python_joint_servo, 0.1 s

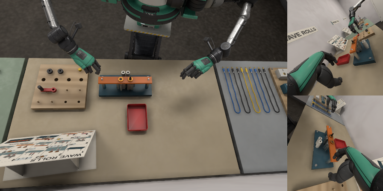R joints 33 86 -34 120 112 -59 -45, 381 -252 166, -1 4 -100, 36 93 4, 49, tips 15 15 124, 23 78 125, 6 80 125, -10 40 66, -21 39 59. L joints 91 114 -110 136 144 -26 -78, 338 243 175, 32 -39 -87, -55 67 -50, 50, tips 15 -14 124, 24 -79 126, 6 -79 126, -10 -41 66, -22 -39 59. Torso joints 321. Base. Camera 827 5 924, -41 3 -91, -13 99 9
right.servo_j([0.568, 1.494, -0.592, 2.087, 1.951, -1.025, -0.777])
right.gripper.move(0.049)
right.move_thumb(0.015, 0.015, 0.124)
right.move_index(0.023, 0.078, 0.125)
right.move_middle(0.006, 0.080, 0.125)
right.move_ring(-0.010, 0.040, 0.066)
right.move_little(-0.021, 0.039, 0.059)
left.servo_j([1.589, 1.989, -1.913, 2.373, 2.509, -0.460, -1.361])
left.gripper.move(0.050)
left.move_thumb(0.015, -0.014, 0.124)
left.move_index(0.024, -0.079, 0.126)
left.move_middle(0.006, -0.079, 0.126)
left.move_ring(-0.010, -0.041, 0.066)
left.move_little(-0.022, -0.039, 0.059)
torso.move(0.321)
base.move(0.000, 0.000, 0.000)

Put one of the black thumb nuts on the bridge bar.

right.servo_j([0.511, 1.624, -0.610, 1.984, 2.148, -1.028, -1.057])
right.gripper.move(0.045)
right.move_thumb(0.015, 0.020, 0.124)
right.move_index(0.023, 0.075, 0.125)
right.move_middle(0.006, 0.077, 0.125)
left.servo_j([1.587, 1.988, -1.911, 2.373, 2.507, -0.459, -1.359])
left.move_index(0.024, -0.080, 0.126)
left.move_little(-0.021, -0.039, 0.059)
